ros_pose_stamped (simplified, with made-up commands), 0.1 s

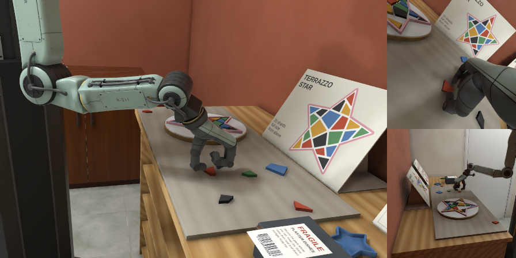R 436 261 24, 0 0 -100, 47 88 0, 16, tips 22 31 129, 23 81 131, 8 52 89, -13 49 79. Base. Camera 854 -368 409, -58 74 -34, 77 63 7
pose: {position: {x: 0.4357, y: 0.2613, z: 0.0244}, orientation: {x: -0.244, y: -0.970, z: 0.002, w: 0.001}}
gripper: {position: 0.0160}
thumb: {thumb_x: 0.0223, thumb_y: 0.0314, thumb_z: 0.1286}
index: {index_x: 0.0230, index_y: 0.0805, index_z: 0.1308}
middle: {middle_x: 0.0082, middle_y: 0.0524, middle_z: 0.0891}
ring: {ring_x: -0.0133, ring_y: 0.0486, ring_z: 0.0792}
base: {forward: 0.0000, left: 0.0000, turn_left: 0.000}

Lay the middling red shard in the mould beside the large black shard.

pose: {position: {x: 0.4356, y: 0.2649, z: 0.0147}, orientation: {x: -0.244, y: -0.970, z: 0.001, w: 0.000}}
gripper: {position: 0.0161}
thumb: {thumb_x: 0.0224, thumb_y: 0.0313, thumb_z: 0.1286}
index: {index_x: 0.0230, index_y: 0.0806, index_z: 0.1307}
middle: {middle_x: 0.0082, middle_y: 0.0527, middle_z: 0.0888}
ring: {ring_x: -0.0133, ring_y: 0.0489, ring_z: 0.0787}
